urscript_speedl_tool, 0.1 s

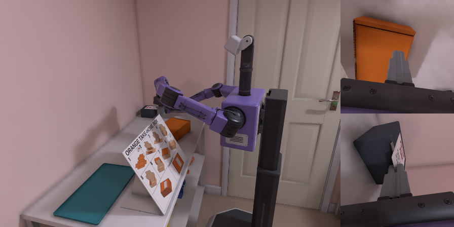R -132 595 1788, -89 17 43, -15 -99 7, 3. L -78 494 1341, -6 100 4, -87 -7 49, 0. Base. Camera 671, -1 34 94, 100 4 0

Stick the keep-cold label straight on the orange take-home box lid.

speedl(in_tool([0.000, 0.000, 0.000, 0.00, 0.00, 0.00]), a=5) # right
rq_move(255) # right
speedl(in_tool([0.000, 0.000, 0.000, 0.00, 0.00, 0.00]), a=5) # left
rq_move(255) # left
set_base([0.000, 0.000, 0.00])
